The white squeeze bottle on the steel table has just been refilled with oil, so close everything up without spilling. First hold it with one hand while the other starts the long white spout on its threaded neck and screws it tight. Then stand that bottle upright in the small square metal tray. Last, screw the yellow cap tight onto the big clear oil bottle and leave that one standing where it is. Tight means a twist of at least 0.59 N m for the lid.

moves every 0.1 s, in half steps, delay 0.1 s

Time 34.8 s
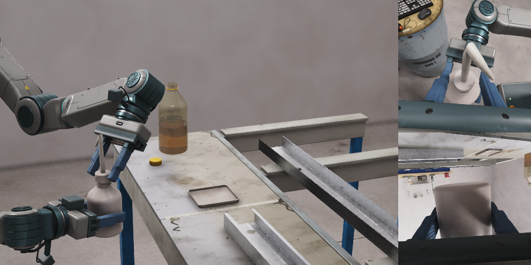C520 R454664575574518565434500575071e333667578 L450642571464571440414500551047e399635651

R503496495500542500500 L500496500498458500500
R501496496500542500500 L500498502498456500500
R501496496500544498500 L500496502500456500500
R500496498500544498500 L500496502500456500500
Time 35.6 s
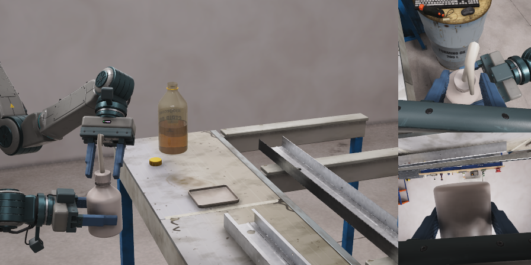C520 R455664573596517523476500597071e323675598 L450642570496571430400500505047e385648650

hold
L500498502
L498496500500500500460
L498496500500500500460
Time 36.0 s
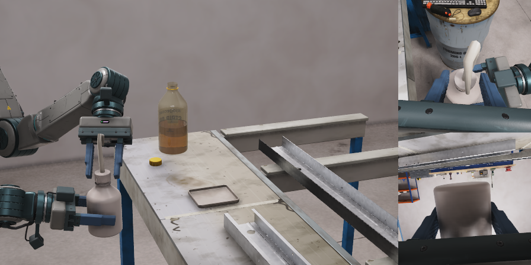C520 R455663573597517519480500598071e322675600 L451642571499571430400500501047e384648650

L498496502500500500460
L497496504500500500460
L497496504500500500490
L497498504500500500490
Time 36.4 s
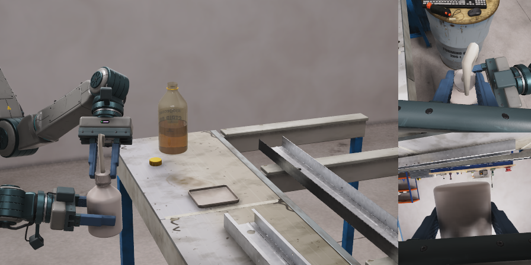C520 R455663573597517519480500598071e322675600 L451642570499571430400500501032e384648650

R500498502500498500500 L498498502500502500490
R499498504500492500500 L498498502500508500500
R499496504500482500500 L496498501500518500500
R497496505500470500500 L496496501500528500500
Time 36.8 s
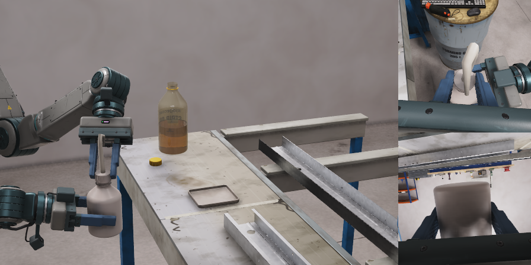C520 R455664573596517523476500597071e323675598 L451642571496571430400500505032e385648650

R496496507500462500500 L496496501500538500500
R496496507500458500500 L496496501500542500500
R496496509500458500500 L495496503500544500500
R494496509500458498500 L493496503500542500500
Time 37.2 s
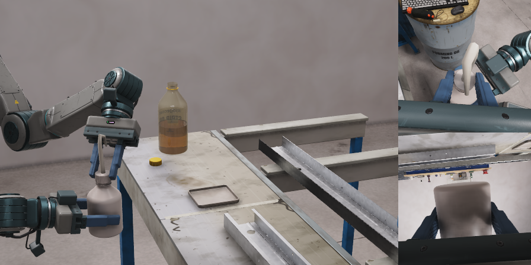C520 R455664574588518544455500589071e326672588 L450642570480571432404500528032e392643652

R494496509500456498500 L493496505500544500500
R492496509500456498500 L493496505500544500500
R492496507500456500500 L493496505500544502500
R492496507500458500500 L495496503500542502500
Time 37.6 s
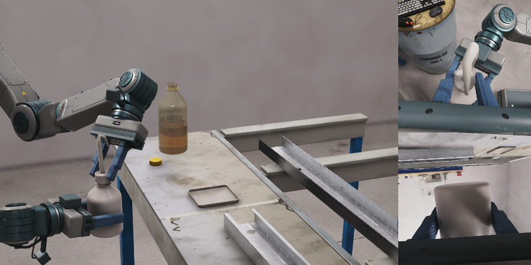C520 R454664575574517565434500575071e333667578 L450642571464571440414501552032e399635651

R494496507500458500500 L495496503500542502500
R494496507500458500500 L495496505500544502500
R492496507500458500500 L495496505500544502500
R491494504500462500500 L495496505500538502500
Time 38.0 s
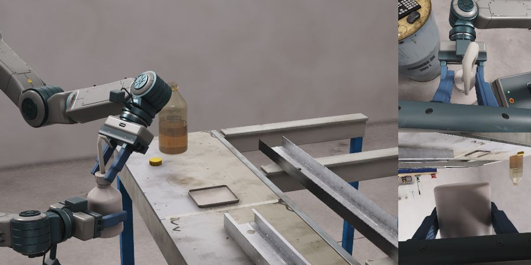C520 R454664576555517582417500556071e341658571 L450642571450571451430500572032e405624649

R493494505502468500500 L495496505500530502516
L494496507500518500500
hold
R495496503500498500500
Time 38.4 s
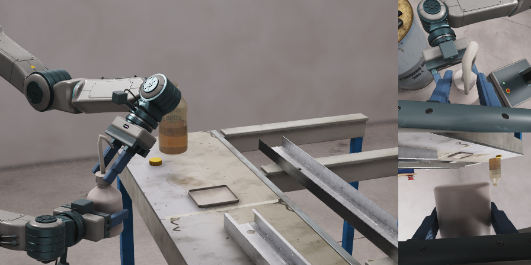C520 R453664576543517589410500544071e347651568 L450642571443571458441500580048e408615648

hold
R498496502498508500500 L495496503500492500500
R502498500500518500500 L498496502500482500500
R502498500500530500500 L498498500500470500500
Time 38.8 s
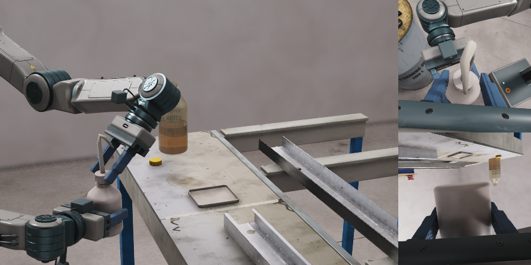C520 R453664576546517587412500547071e346653569 L449642571445571456438500578048e407618648

R502496500500536500500 L498498502498464500500
R502496500500542500500 L498496502498460500500
R502496498500542498500 L495496503498458500500
R502496498500544498500 L498496502500456500500
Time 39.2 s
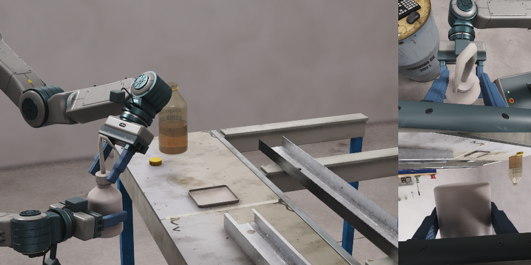C520 R454664576562518576423500563071e339660573 L450642571455571446424500565048e403627650

R503496496500544498500 L500498500500456502500
R503496496500544500500 L500498500500456502500
R503496496500544500500 L500498500500458500500
R501496496500542500500 L500498502500458500500
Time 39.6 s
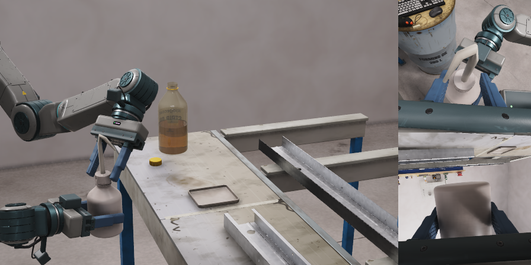C520 R455664575582518555444500583071e329670583 L450642571472571435408500540048e395639652

R501496496500542500500 L500496502500458500500
R499496496500542498500 L500496502500456500500
R501496494500542498500 L500496500498458500500
R499496496500538498500 L500498502500462500500
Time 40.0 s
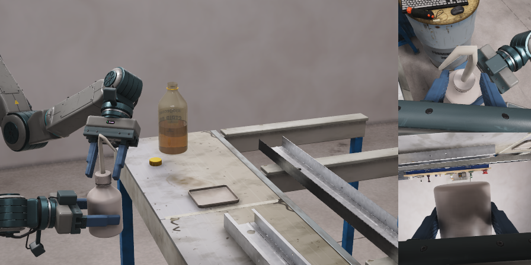C520 R455664574593517533466500594071e324674593 L450642570489571430401500515048e388646651

R499496496500532500500 L500498502500470500500
R498496500500520500500 L500498502500482500500
hold
hold
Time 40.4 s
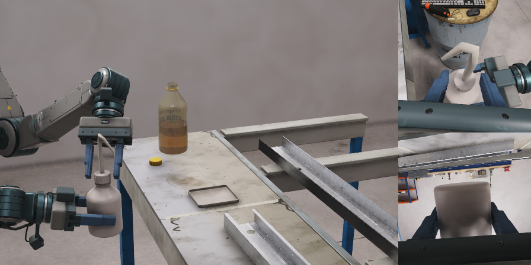C520 R455663573597517520480500598071e322675600 L450642571498571429400499502048e384648650

L500498500500498498460
L498496502500500498460
L496496501500500500460
L495496503500500500460
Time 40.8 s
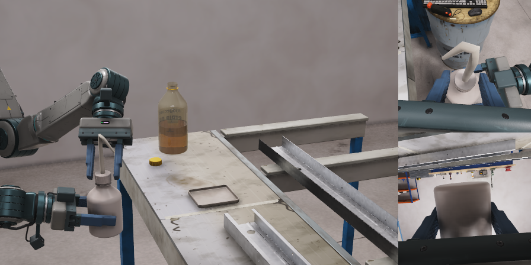C520 R456664573597517520480500598071e322675600 L451642570499571430400500501033e384648650

L498496502500500500490
L498498502500500500490
L498498502500502500490
R498498502500492500500 L498498502500508500500
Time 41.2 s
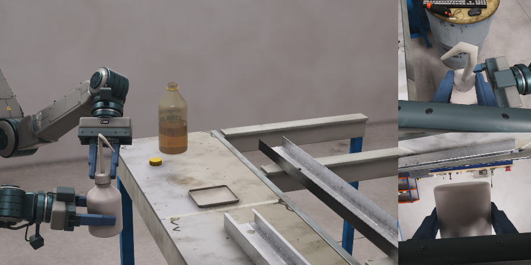C520 R455664573597517520480500598071e322675600 L451642571499571430400500502032e384648650

R497496504500482500500 L498498502500516500500
R497496505500472500500 L496496501500528500500
R498496508500464500500 L496496501500536500500
R496498507500460500500 L496498501500540500500
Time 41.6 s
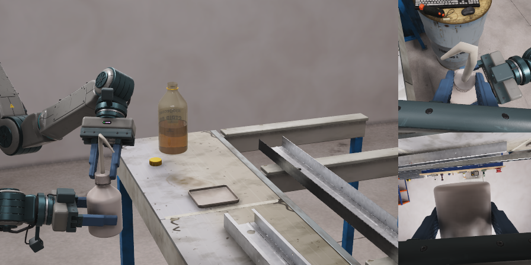C520 R455664574593517532467500594071e324674593 L450642570490571430401500515032e388646651

R496496507500458500500 L495496503500542500500
R494496509500458500500 L493496503500542500500
R494494509500460498500 L493494505500540500500
R494496507500472498500 L493496505500528502500
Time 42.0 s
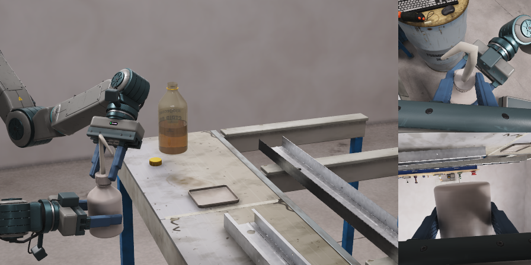C520 R455664574583518553446500584071e328670584 L450642570474571435407500538032e395640652

R495496505 L495496505
R495496503500492500500
hold
L495496503500506500500
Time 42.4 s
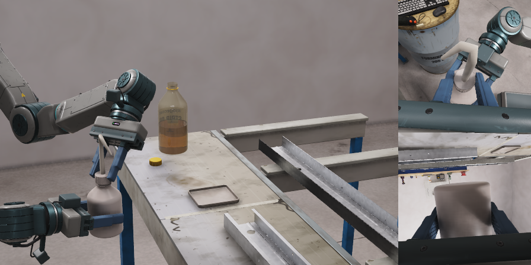C520 R455664575580518557442500581071e330669582 L450642570470571436409500542032e396639652

hold
hold
R497498505500480500500 L495498503500520500500
R494496507500468500500 L495496505500532500500
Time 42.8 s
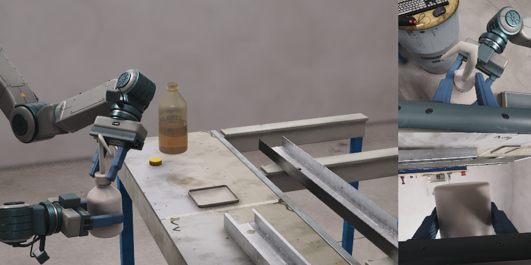C520 R455664575579517558441500580071e330669581 L450642570470571436410500543032e396638652

R492496507500462500500 L495496505500538500500
R495496505502466500500 L495496503500536500490
R495496505502476500500 L495498503500524500490
L493496503500514500490
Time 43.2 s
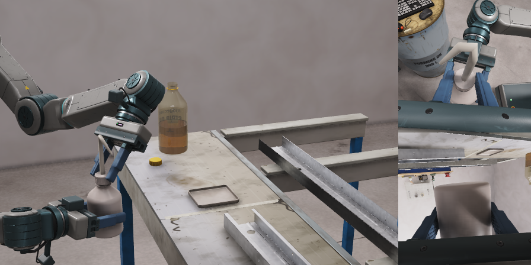C520 R454664575568517571428500569071e335664576 L450643570459571443419500558032e401632651

L493494505
R495494505
hold
hold
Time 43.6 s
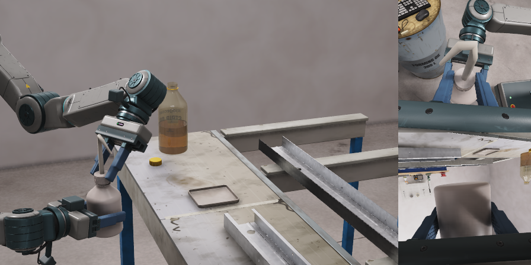C520 R454663575567517572427500568071e335664575 L450642571459571443419500559032e401631651

hold
R498498502500494500539
R497496504
hold
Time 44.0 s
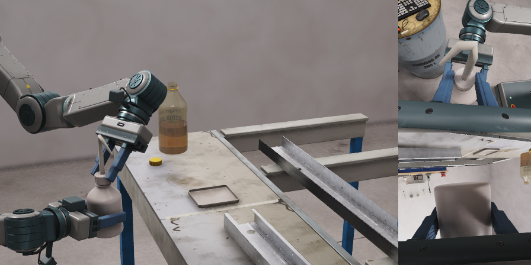C520 R454664575567517572427500568071e336664575 L450642571459571443419500559032e401631651

hold
hold
hold
R491498494
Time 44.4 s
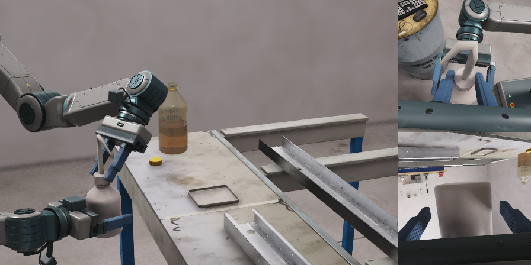C520 R454663575565517574425500566110e336663575 L450642571457571444421500561032e401631651

R476498479
R456498456
R434498433
R425498421 L500498508500498500500
